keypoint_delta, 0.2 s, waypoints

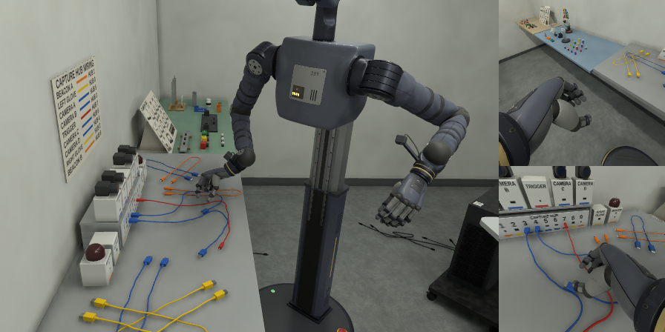R -140 717 1343, -31 84 -45, -86 -4 51, 17, tips 15 24 124, 15 70 125, 6 43 74, -10 40 66, -22 39 60. L 390 534 949, -49 85 17, 33 0 94, 30, tips 15 -24 124, 21 -69 125, 4 -69 125, -12 -70 122, -27 -72 109. Base. Camera 776, 2 40 92, 100 -5 0

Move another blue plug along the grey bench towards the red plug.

R529509519487489489496491487t500500500i500500500m500500500r500499499l500500500 L500500500t500500500i500500500m500500500r500500500l500500500 B500500500
